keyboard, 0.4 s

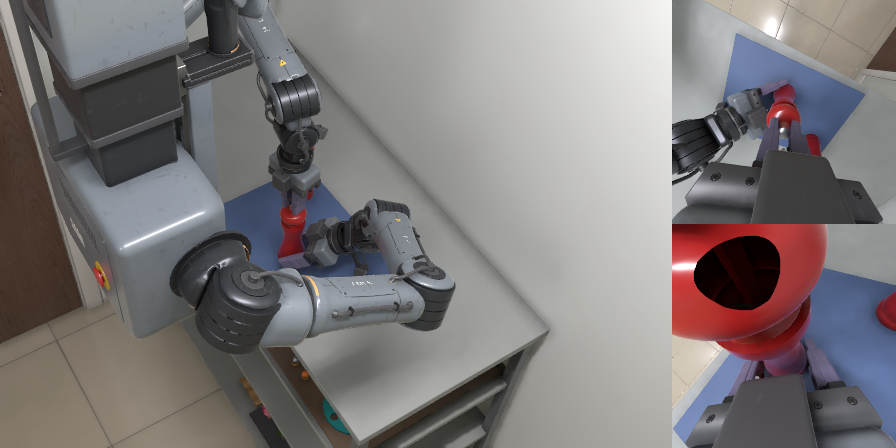R -6 1536 1149, -73 64 23, 30 0 96, 58. L -6 1380 1149, 0 100 0, -73 0 68, 17. Base. Camera 1566, 4 78 62, 100 -6 0

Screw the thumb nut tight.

R> x16 L> e51 x8
